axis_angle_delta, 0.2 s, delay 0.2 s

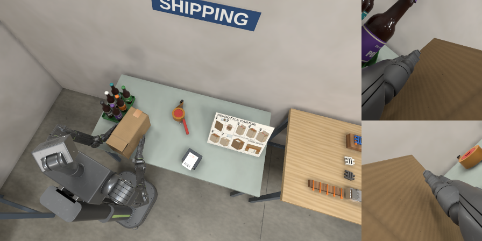R 389 51 855, 29 96 2, 95 -29 7, 23, tips 47 87 62, 23 120 82, 4 127 89, -15 121 82, -34 103 72. L 388 185 857, 32 -95 3, -94 -32 -7, 25, tips 47 -87 62, 22 -121 81, 4 -129 86, -15 -119 85, -33 -103 71. Base. Camera 126 -495 2370, 35 19 -91, 49 -87 0

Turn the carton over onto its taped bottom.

right position: -0.2 2.6 0.0; rotation: 0.00 0.08 -1.00 0.8; gripper: 2.4; thumb: 0.0 0.0 0.0; index: 0.0 0.0 0.0; middle: 0.0 0.3 -0.4
left position: -0.1 -3.0 0.0; rotation: 0.28 -0.16 -0.95 0.8; gripper: 2.5; thumb: -0.1 0.0 0.0; index: 0.0 0.0 0.0; middle: 0.0 0.0 0.0; ring: 0.0 -0.2 -0.3; little: 0.0 0.1 0.0
base: 0.0 0.0 0.0
